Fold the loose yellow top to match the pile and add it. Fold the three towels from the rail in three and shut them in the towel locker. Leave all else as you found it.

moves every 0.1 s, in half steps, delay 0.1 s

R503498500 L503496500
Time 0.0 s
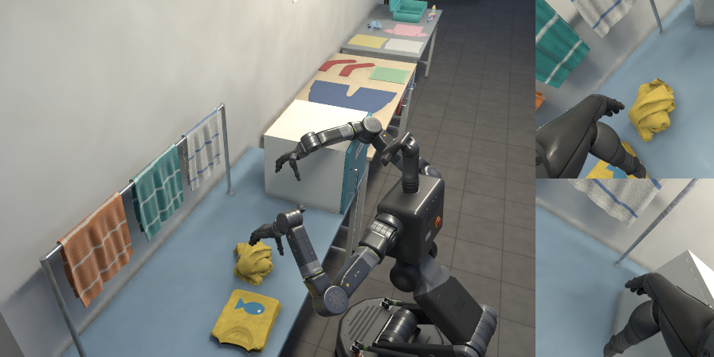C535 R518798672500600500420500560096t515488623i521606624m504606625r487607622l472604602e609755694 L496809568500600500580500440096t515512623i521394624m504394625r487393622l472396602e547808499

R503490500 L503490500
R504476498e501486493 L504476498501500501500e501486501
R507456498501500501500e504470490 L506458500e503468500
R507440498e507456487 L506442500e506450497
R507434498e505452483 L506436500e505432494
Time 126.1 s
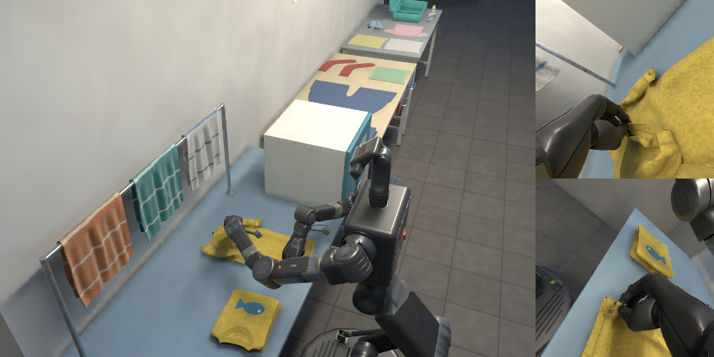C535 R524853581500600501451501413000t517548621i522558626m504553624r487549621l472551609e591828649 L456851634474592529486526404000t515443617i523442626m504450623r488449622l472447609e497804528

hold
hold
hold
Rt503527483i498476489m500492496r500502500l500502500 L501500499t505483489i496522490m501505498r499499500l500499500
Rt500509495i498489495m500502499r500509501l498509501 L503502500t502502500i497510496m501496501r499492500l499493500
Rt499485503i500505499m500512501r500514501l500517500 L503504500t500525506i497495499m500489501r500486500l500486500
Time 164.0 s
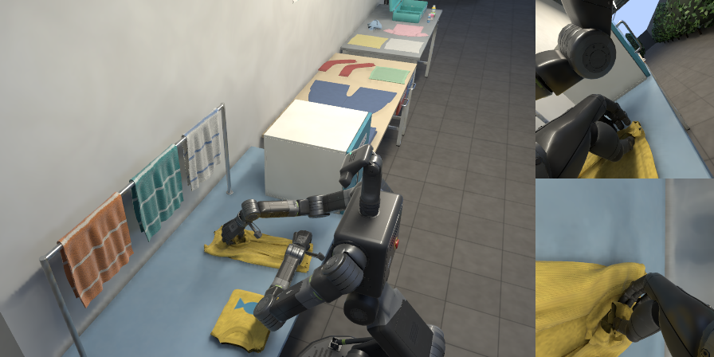C535 R458852623505587548411526463027t515525625i521567625m504567625r488566622l472568609e550814633 L538855616514587547476549416021t515470624i521434625m504434625r488434621l473432609e498823500

Rt499503500i500499500m500500501 Lt500505501
hold
Rt500501500 Lt501505501
hold
Lt501506502
Rt500499500r500501500l500501500 Lt500507502i500499500m500499500r500499500l500499500
R500488494 L500494494
R500478489t500498500i500502500m500502500r500502500l500502500 L498484493t501510501i500498500m500497500r500497500l500497500
R498464484 L497472489r500498500l500498500
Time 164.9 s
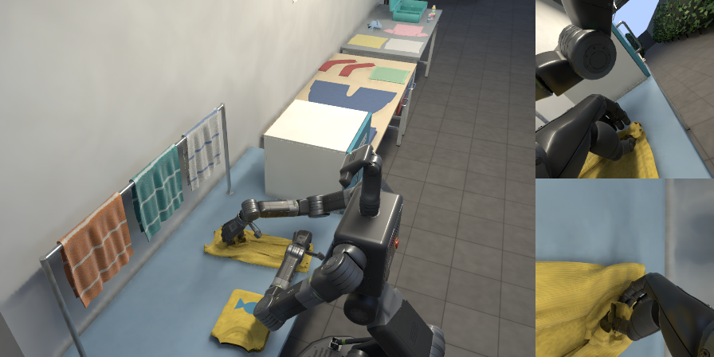C535 R458851623505587548411526463025t515527625i521566625m504567626r487567622l472569609e549814633 L538855616514587547476549416024t515473625i521434625m504434625r488433622l472431609e497823500

R498458484499500501500l500502500e487482505 L495458485t500507500
R498452490496502504500 L492450479497494500500t499499499i500499500r500499500l500499500
R500452497490504507500t500499500r500501500 L489444476493490502500t499496499i500499500m500499500
R499452501485506510500 L485446472490486502500
R497454503483506512500 L479446472489484503500t500497500
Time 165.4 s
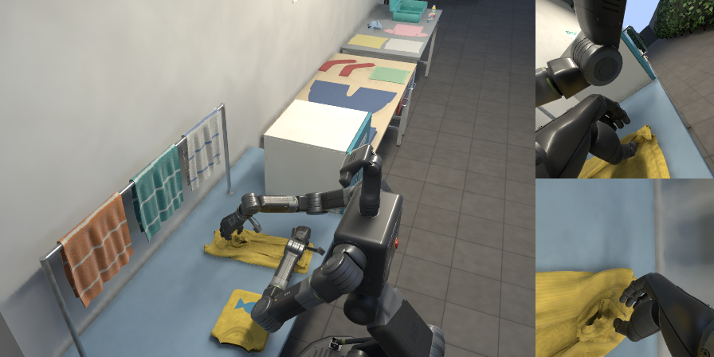C535 R458841620503589545409521464028t515525624i521568625m504568626r487569622l472571609e548811634 L535845612511589545479546414031t515477624i521432625m504431625r488431622l472429609e496822497

R496462504483506512500 L476450472489484500500
R495468506488506510500i500501500m500501500 L476456472490486502500i500499500l500499500
R495478506490504507500 L478466477490488502500e483482495
R494484503492502506500 L484474482493492502500e484484496
L491484489496496502500e490490499
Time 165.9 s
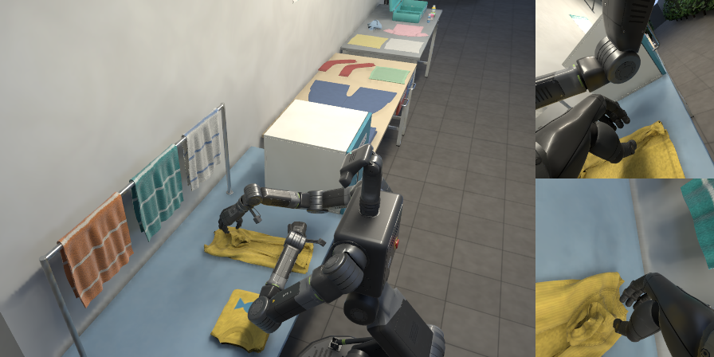C535 R456834621497594534407509466030t515525624i521569625m504569626r487570622l472571609e549810636 L530835605505592538489539408030t515475624i521431625m504431625r488431622l472428609e493819495

Le496498499
R501496499
hold
hold
B503499500
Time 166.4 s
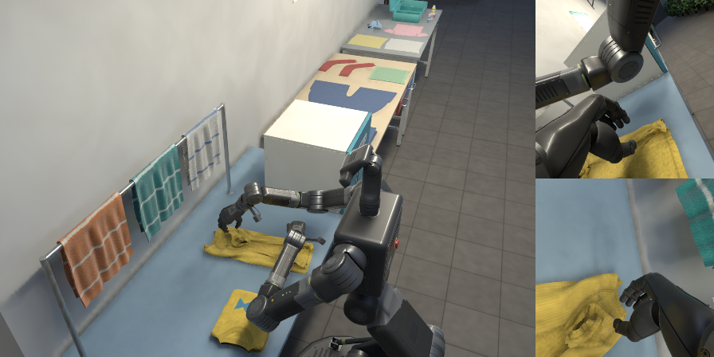C535 R456833621496594533406508466030t515525624i521569625m504569626r487570622l472571609e549810636 L529833604504593537490537408030t515475624i521431625m504431625r488431622l472428609e492818495

B514496500
B528493499
B538490499
B538489499
B529492499
